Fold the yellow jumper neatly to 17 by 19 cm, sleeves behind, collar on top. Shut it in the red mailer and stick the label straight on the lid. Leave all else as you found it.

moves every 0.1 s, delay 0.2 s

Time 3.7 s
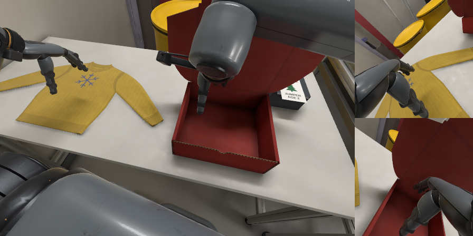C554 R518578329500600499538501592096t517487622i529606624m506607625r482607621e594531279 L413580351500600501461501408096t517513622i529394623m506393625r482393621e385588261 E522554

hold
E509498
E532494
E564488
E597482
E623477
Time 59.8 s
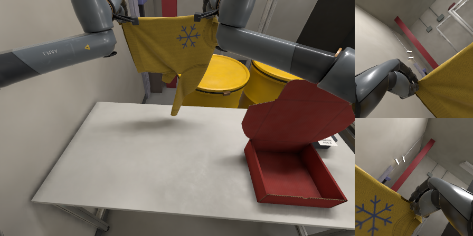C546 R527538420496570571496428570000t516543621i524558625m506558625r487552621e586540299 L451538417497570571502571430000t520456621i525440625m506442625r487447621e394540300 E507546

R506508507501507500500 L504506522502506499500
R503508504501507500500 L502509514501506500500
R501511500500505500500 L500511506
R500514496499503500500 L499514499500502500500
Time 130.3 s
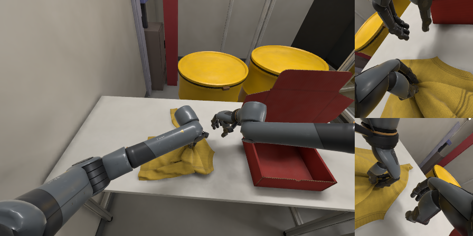C546 R547641368501600500456500590038t517519624i526574625m506575625r485575621e607552283 L514657360485595474452470418004t517462623i525442624m506441624r486442621e438604298 E507546

L500499500t500504500i500496500m500497500r500496500
Li500497500
hold
Rt500499500i500501500m500501500r500501500 Lt500502500i500498500m500498500r500498500
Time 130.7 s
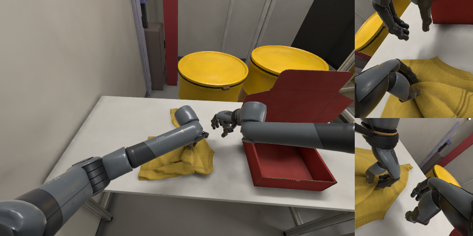C546 R547641368501600500456500590040t517519624i526575625m506576625r485575621e607552283 L514657360485595474452470418015t517469624i525437625m506437625r486437621e438604298 E507546

Lt500504500i500497500m500496500r500497500
Rt500499500
Rt500499500 Lr500498500
Rt500498500i500501500m500501500r500501500 Lt500502500i500498500m500498500r500498500
L500499500t500504500i500496500m500496500r500496500
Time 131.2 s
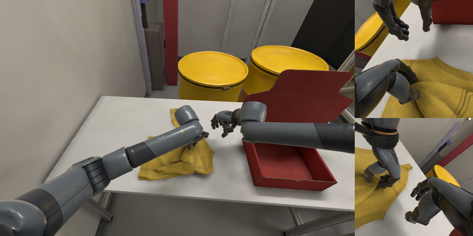C546 R547641368501600500456500590042t517518624i526576625m506577625r485576621e607552283 L514657360485595474452470418024t517474624i525434624m506433624r486433621e438604298 E507546

Rt500498500i500502500m500502500r500502500 L500498500t500502500i500497500m500498500r500497500
Rm500501500 L499494500502499499500t500505500i501495500m500495500r500495500
Rt500498500i500502500m500502500r500502500 L498490499503498498500t500502500i500498500m500498500r500498500
L496484498504498498500t500506500i501494500m500494500r499494500e488499498
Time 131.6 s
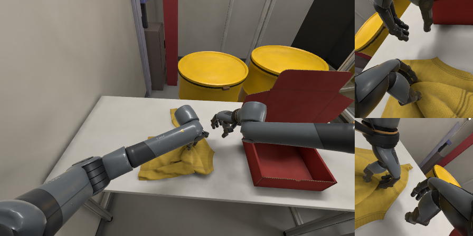C546 R547641368501600500456500590045t517516624i526578625m506578625r485578621e607552283 L514656361485596475452471417030t517476624i526430624m506430624r485429621e437604298 E507546

Rt500498500i500502500m500502500r500502500 L496479497504499498500t500502500i500498500m500498500r500498500
L495478497504498498500t500507500i501493500m500493500r499493500
Rt500498500i500502500m500502500r500502500 L494480497504498497500t500502500i500498500m500498500r500499500
R499500499500501500500t500497500i500502500m500502500r500502500 L492486497504497498500t500507500i501493500m500493500r499494500
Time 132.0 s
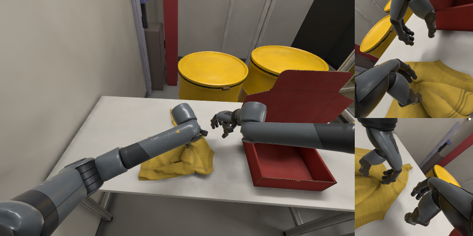C546 R547642368501600500456500590049t516514624i527579625m506580625r484580621e608552283 L513648360489597480453478414040t517481624i526425624m506425625r485425621e432604297 E507546

R499500499500503500500i500502500r500502500 L491492497504497498500t500502500i500499500m500499500r500499500
R499500499500505500500t500496500i500504500m500503500r500504500 L487498496504496499500t500507500i501494500m500494500r499493500
R499500498500506500500t500498500i500502500m500502500r500502500 L482500495503495499500t500502500i500499500m500499500r500498500
R498501496500507500500t500496500i500505500m500505500r500504500 L476501494503494499500t500507500i501493500m500493500r499493500
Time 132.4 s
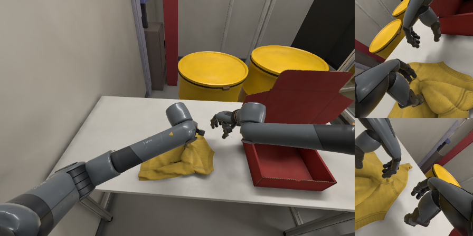C546 R547642368501600500459500591054t516511624i527582625m506582625r484582621e608554283 L509644359493599486457485411050t517486624i527420625m506420625r484420621e427606294 E507546

R498502495501507501500t500498500i500502500m500502500r500502500 L472500494503494499500t500502500i500498500m500499500r500499500
R497502494501507501500t501495500i500505500m500505500r500505500 L468500494503494499500t500507500i501493500m500493500r499494500
R497502492500507500500t501497500i500502500m500502500r500503500 L466501493503494499500t500502500i500499500m500498500r500498500
R497502492500508500500t500495500i500505500m500505500r500505500 L464501493503494499500t500507500i501494500m500493500r499493500
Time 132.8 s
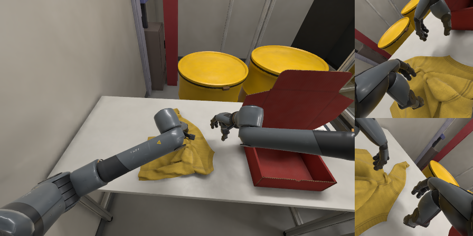C546 R546642366500600500469500595061t516508624i527586625m506586625r484586621e609557281 L497644356496599491465490407060t517491624i527415625m506415625r484415621e417608286 E507546

R496503491500508500500t500497500i500502500m500503500r500502500 L464501493503494499500t500502500i500498500m500498500r500498500e472497479
R496503490500507500500t500495500i500505500m500505500r500505500 L466501494503494499500t500507500i501493500m500493500r499493500
R495504489500506500500t500497500i500503500m500503500r500503500 L468502494503494499500t500503500i500498500m500498500r500498500
R495504489500507500500t500495500i500505500m500505500r500505500 L470501494503494500500t500508500i501493500m500493500r499493500
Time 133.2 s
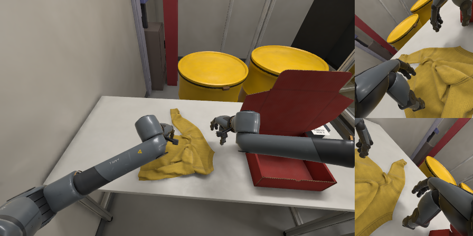C546 R544643362500600500480500598070t517503624i528590625m506591625r484590621e610560279 L482644354499600495473495404070t516496624i528410625m506410625r484410621e405607277 E507546

R495504488500507500500t500497500m500503500 L473501495503495500500t500503500i500497500m500497500r500497500
R495504488500506500500t500495500i500505500m500505500r500505500e500503499 L478502497502496500500t500506500i501493500m500493500r499493500
R495505487500506500500m500503500 L481503497501496500500t501503500i500497500m500497500r500497500
R495504488500506500500t500496500i500504500m500504500r500504500 L484504498501496500500t501505500i500495500m500495500r500495500
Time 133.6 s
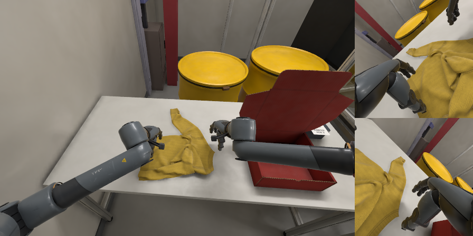C546 R542645357500600500490500599080t517498624i528595625m506595625r483595621e610563278 L471645352500600499480499402083t516503624i528404625m506404625r483404621e398606268 E507546

R495504488499506500500t500497500m500503500r500503500 L485505498500497500500
R495504488499506500500t500497500i500503500m500504500r500503500 L487506498500497500500t500503500i500497500m500496500r500497500
R495504488500506500500t500497500i500503500m500503500r500503500 L488507498500497500500t500502500i500498500r500497500
R494504488500505500500i500503500m500503500r500503500 L489507498500497500500m500498500
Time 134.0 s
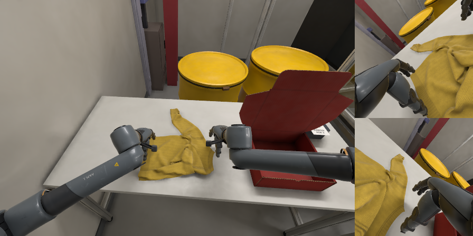C546 R540647352500600500499500600090t516493624i528600625m506600625r483600621e610565278 L464647351500600500485500401093t517508623i529398625m506399625r483399621e395605263 E507546

R495504488500505500500t500497499i500503499m500503500r500504500 L490507499500498500500t500502500i500499500m500498500
R496504488500505500500m500503500 L491508499500498500500r500499500
R496503490500505500500 L492507499500498500500
R497502494 L496504499
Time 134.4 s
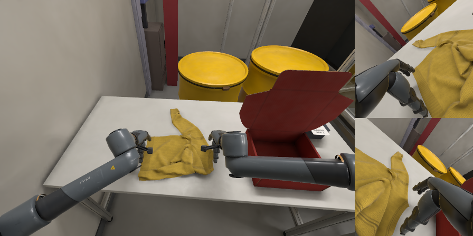C546 R538649346500600500507500600095t516490623i529601625m506604625r482604621e609569277 L460651350500600500489500401096t517510623i529397625m506396625r482397621e394605260 E507546

L499501500
hold
hold
R498504499 L502503499
R494507498 L503506499
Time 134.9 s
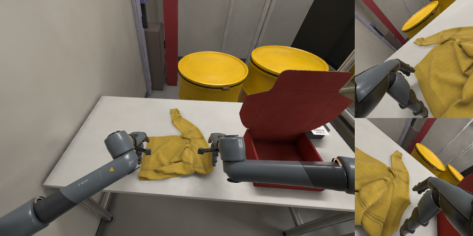C546 R537649345500600500510500600096t516489622i529601625m506604625r482604621e609570277 L458652350500600500490500401096t517510623i529397625m506396625r482396621e394605259 E507546

R492510498 L504508498
R492511499e494506505 L504509498
R492512498e494506505 L504509498
R493512498 L504509498
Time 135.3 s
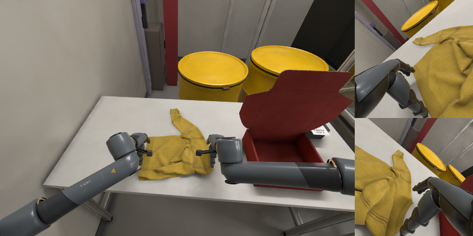C546 R535652344500600500510500600096t516489622i529601625m506604625r482604621e607572279 L460654350500600500490500401096t517510623i529397625m506396625r482396621e395607259 E507546

R494512498 L504509499
R495511499 L503509499
R496511500 L502508500
R498510500 L501507500e500500501
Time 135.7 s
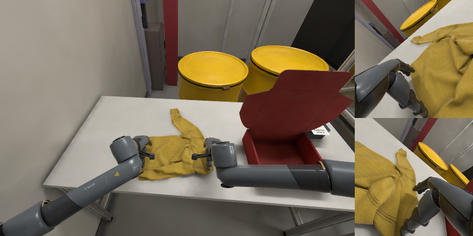C546 R532657344500600500509500600096t516489622i529601625m506604625r482604621e604576280 L461658349500600500490500401096t517510623i529397625m506396625r482396621e397608259 E507546

R499508500 L500506500
R499507500 L500505500
R500506500 L501504499
R500504500 L500503500
